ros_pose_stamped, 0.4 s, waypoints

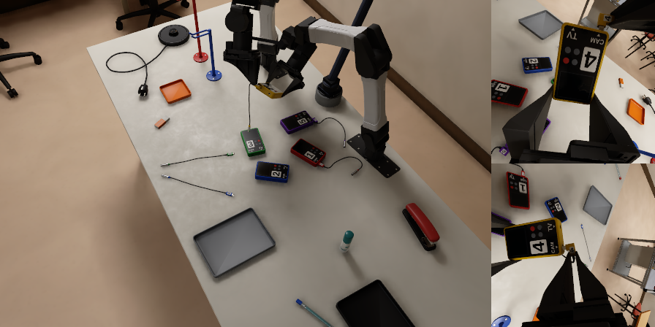R 359 11 290, 37 43 -82, 72 43 55, 10. L 271 5 206, 81 16 -57, 31 -93 18, 65. Camera 931 793 1178, -33 -49 -80, -82 58 -1
right_pose: {position: {x: 0.3587, y: 0.0107, z: 0.2897}, orientation: {x: 0.450, y: 0.842, z: 0.291, w: 0.065}}
right_gripper: {position: 0.0097}
left_pose: {position: {x: 0.2714, y: 0.0046, z: 0.2055}, orientation: {x: 0.865, y: 0.184, z: 0.466, w: 0.006}}
left_gripper: {position: 0.0645}

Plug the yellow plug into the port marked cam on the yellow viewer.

right_pose: {position: {x: 0.3619, y: 0.0117, z: 0.2873}, orientation: {x: 0.450, y: 0.841, z: 0.293, w: 0.066}}
right_gripper: {position: 0.0000}
left_pose: {position: {x: 0.2717, y: 0.0041, z: 0.2070}, orientation: {x: 0.863, y: 0.190, z: 0.468, w: 0.007}}
left_gripper: {position: 0.0545}
